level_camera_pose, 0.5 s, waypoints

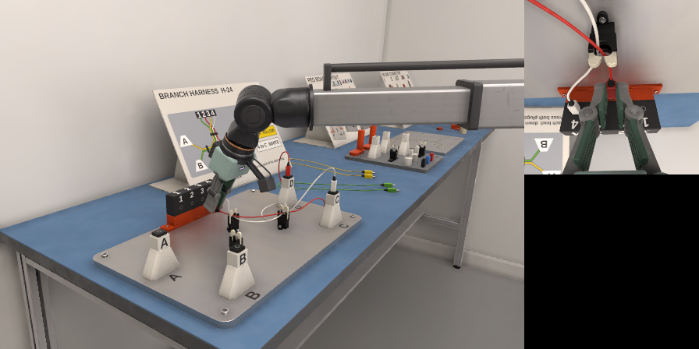R -92 317 828, -35 90 25, -58 0 -82, 10. Base. Camera 383, 1 29 96, 100 -2 0
R477579457465590525442500418010 B500500500

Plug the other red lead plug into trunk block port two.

R469578459465591524442500418000 B499500500
